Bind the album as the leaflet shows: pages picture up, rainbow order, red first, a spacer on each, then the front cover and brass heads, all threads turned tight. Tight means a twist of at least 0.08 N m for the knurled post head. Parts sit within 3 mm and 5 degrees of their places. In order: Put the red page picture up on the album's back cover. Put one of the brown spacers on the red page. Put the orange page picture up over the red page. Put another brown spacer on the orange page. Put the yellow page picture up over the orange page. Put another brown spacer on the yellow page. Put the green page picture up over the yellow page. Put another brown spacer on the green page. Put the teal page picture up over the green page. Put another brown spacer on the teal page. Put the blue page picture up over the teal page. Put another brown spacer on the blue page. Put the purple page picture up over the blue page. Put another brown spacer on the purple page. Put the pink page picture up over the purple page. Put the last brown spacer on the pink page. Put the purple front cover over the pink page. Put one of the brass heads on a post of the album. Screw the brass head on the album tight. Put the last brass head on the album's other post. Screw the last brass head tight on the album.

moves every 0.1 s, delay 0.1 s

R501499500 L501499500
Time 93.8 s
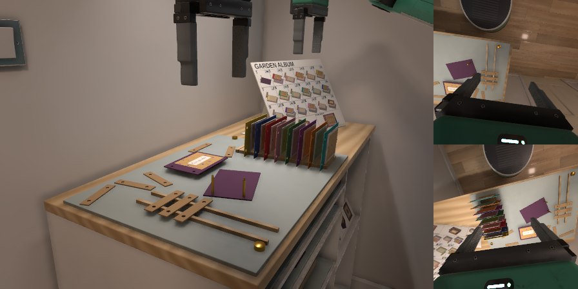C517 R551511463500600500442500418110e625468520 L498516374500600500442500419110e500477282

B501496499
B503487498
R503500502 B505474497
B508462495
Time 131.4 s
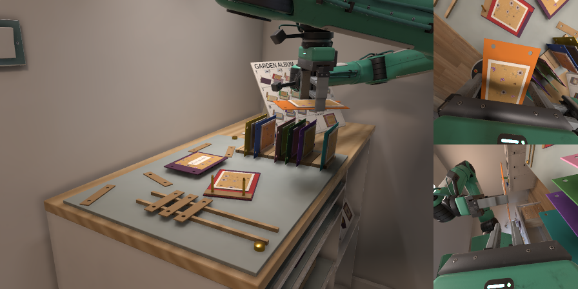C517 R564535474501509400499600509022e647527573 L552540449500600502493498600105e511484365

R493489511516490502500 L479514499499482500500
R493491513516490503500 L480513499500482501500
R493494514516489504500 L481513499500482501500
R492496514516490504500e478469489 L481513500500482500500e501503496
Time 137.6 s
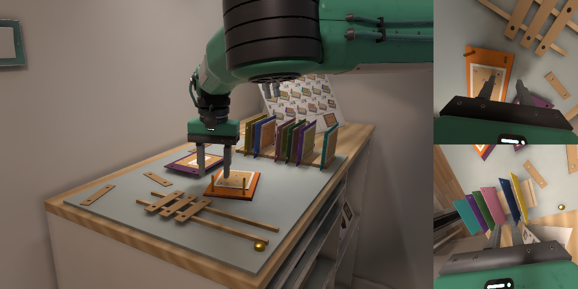C517 R540546509516597482428524565022e618484555 L494578439500600500403500526038e513500351

R492514511510491511500 L449497489
R494513510509492510500 L448497489499501501500
R495508507506494507500 L449497489e494499519
R498505504503497504500 L449497489
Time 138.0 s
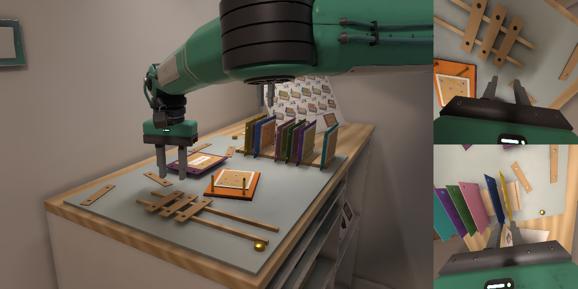C517 R535553514502600498418503557022e619484556 L470577435501600500404501527037e512501354

R500502502501499502500 L448497489
L449497489
L452497490
L458497491
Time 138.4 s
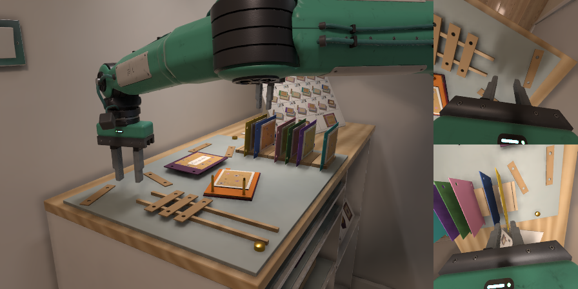C517 R534555515498600501416498554022e619484557 L447577430501600500404501527037e509502363

L470498494
L483498497
L493498498
hold
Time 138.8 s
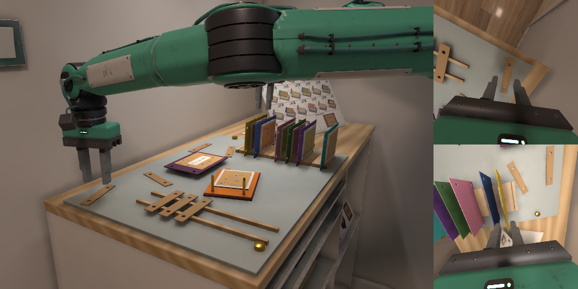C517 R534555515498600501416498554022e619484557 L432576428500600500404501527037e507505374

L501499500
hold
hold
hold
hold
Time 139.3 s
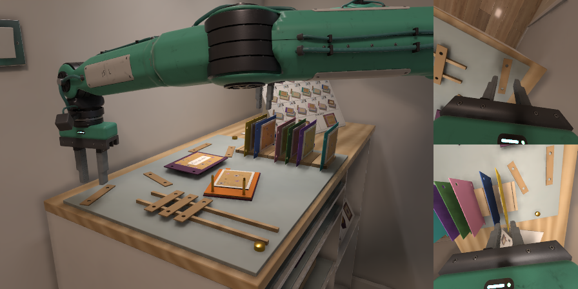C517 R534554515498600500416498554022e619484557 L431576427500600500404500527037e507505374

R501506500501500500500 L504503503500501500500
R501514500 L505509505
R501520500e495509498 L504515505501501500500e498506510
R501523501500499501500 L503516503
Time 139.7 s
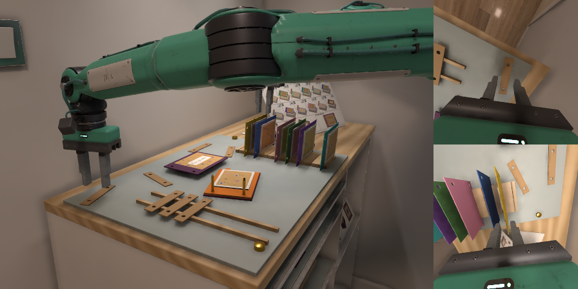C517 R534559515498600501416498554022e619486556 L432580429500600500404500528037e507506375

R501518501 L502511501
R502512500 L502507500
R502505499 L502503500
R502501500
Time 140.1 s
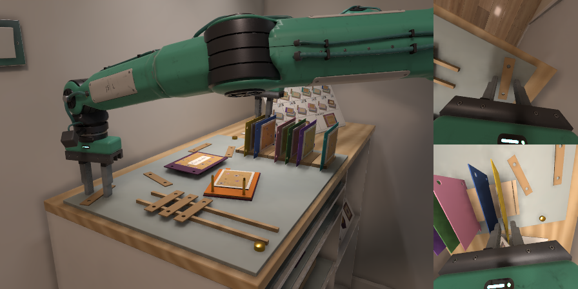C517 R534566515497600501415497553022e618489556 L432585429500600501404500528037e507508376

hold
hold
R501499500500500500478 L502499500500500500478
hold
hold
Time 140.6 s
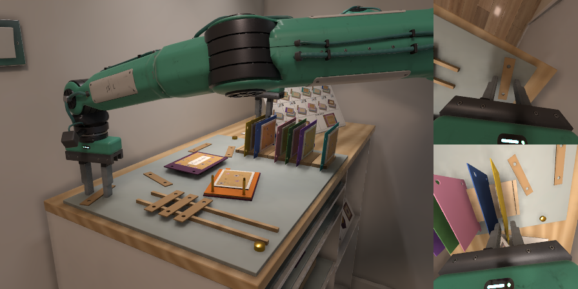C517 R534566515497600501415497553014e618489556 L432585429500600501404500528036e507508376

hold
R501498500 L502498500
R501490500 L502490500500500500492
R501479500 L503482500500501500500
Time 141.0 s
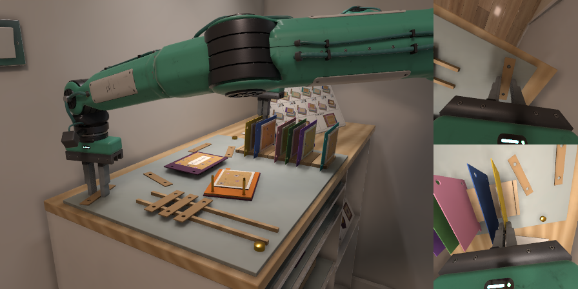C517 R534566515498600501415497553004e618489556 L432585429500600501404500528021e507508376

R502464500 L512480501500506500500
R502454500 L523485503500513500500
R502448500 L530489504500517500500
R502450499500501499500 L532493504500517499500
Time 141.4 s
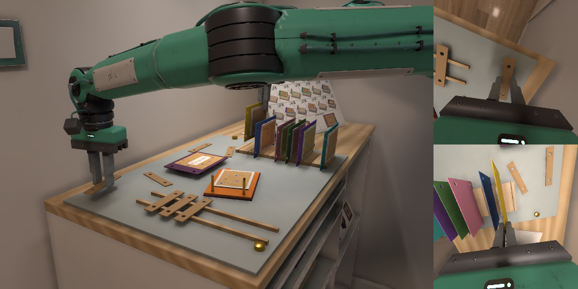C517 R534552515497600501415497553004e619482556 L437578430500600500407500538021e508504370

R506463494497503496500 L532494504500518499500
R510477488493506492500 L532495504500519499500e503495485
R513487485491508490500e495500495 L532495505500518500500e503494487
R514493483491509489500e494503495 L532494505500518500500
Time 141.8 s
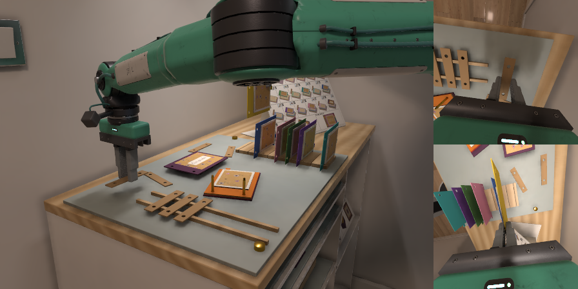C517 R536536513503600497418505557004e620476555 L451576431500600500421500562021e510502360

R515495482490510489500 L533495504500518499500
R514495482490510489500 L533494504500518499500
R514495482489510489500 L532494504500518500500
R514495482489510489500 L532494504500518500500
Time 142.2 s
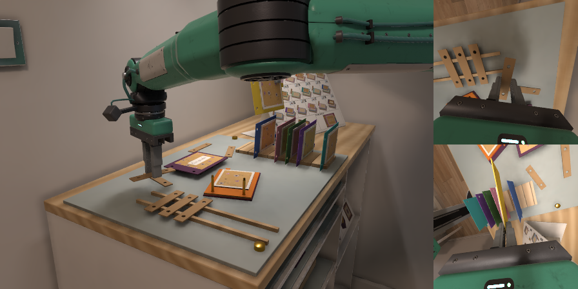C517 R542534505518596480430527566004e618478554 L465574433500600500441500581021e512500354

R514497482488509490500 L533495505500518499500
R514497482488509491500 L532495504500518499500
R513498481488510491500 L532495504500518500500
R513498481487510492500 L532494504500518500500
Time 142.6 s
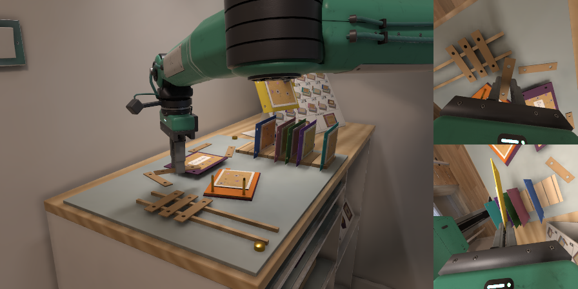C517 R547532497528588461446548569004e619483556 L478572434500600500466500594021e513500349

R513499481487509492500 L532494504500518499500e501497498
R512499482487509493500 L532495505500519499500e500495501
R512499481486510493500 L532495505500519500500
R512499482486510493500 L532495504500518500500
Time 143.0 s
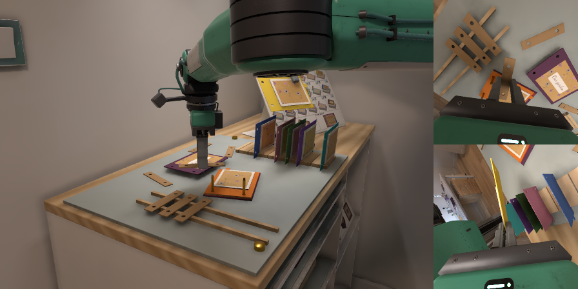C517 R552532488531574441462567564004e621490560 L492570436500600500494500600021e514498347

R511499484487509494500 L531494504500517500500
R509500486489508495500 L526495503500514499500
R507500490492505497500 L519497502500510499500
R504500494495503498500 L512498502500506500500
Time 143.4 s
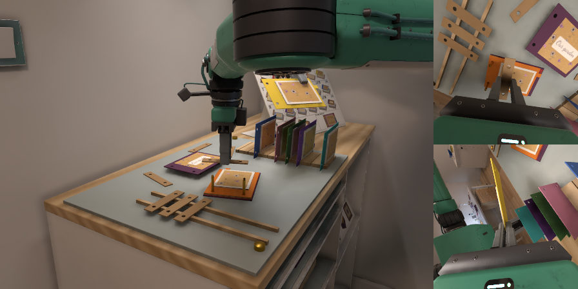C517 R556532481527559424478581554004e626499564 L505569437500600500519500598021e515498346

R503500497 L506498501500503500500
R502499499499501500500
R502499500 L502499500
hold
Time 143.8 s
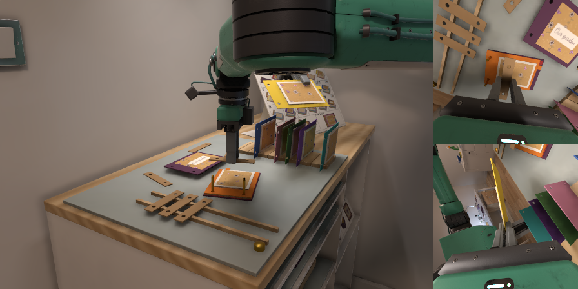C517 R557532479526554420481584551004e627501565 L507568438501600500525500597021e515498346

hold
hold
hold
L499499492
L497500482500501501500
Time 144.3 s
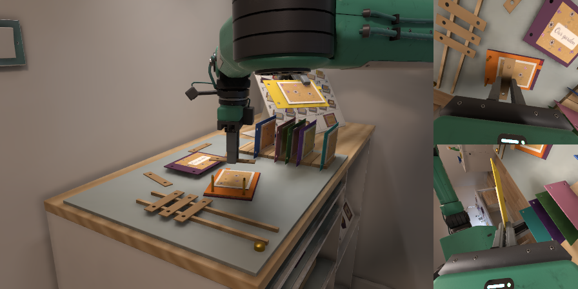C517 R557532479526554420481584551004e627501565 L507568437501600500525500597021e515498346

L495501474
L495503471
L497507480
L500510492
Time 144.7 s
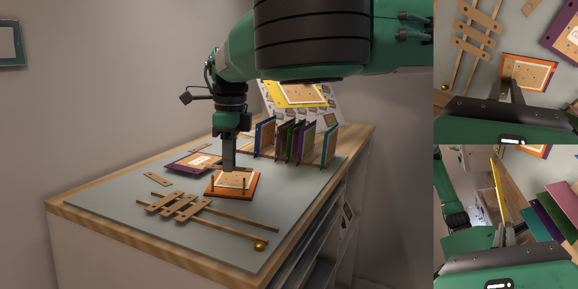C517 R557532479526554420481584551004e627501565 L505570426500600500526500597021e519500336

L501510499
L501510501
L501514500
L502518500e498502505
